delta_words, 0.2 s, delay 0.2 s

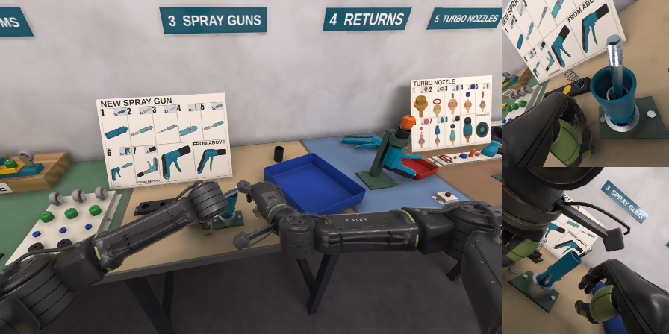R 9 445 439, -17 83 53, -27 -56 78, 18, tips 15 30 124, 23 63 125, 7 63 125, -10 40 66, -22 39 60. L -138 504 407, -2 100 0, 60 1 -80, 5, tips 18 -33 106, 18 -61 108, 6 -43 74, -10 -40 66, -22 -39 59. Base. Head -11 35. Camera 1283, 0 58 81, 100 0 0

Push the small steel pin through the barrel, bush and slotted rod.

R right 0t500500499i500500500m500501500r500500500l500500500 L down 3 close 1t500500500i500500499m499500500r500500500l501500500 B500500500
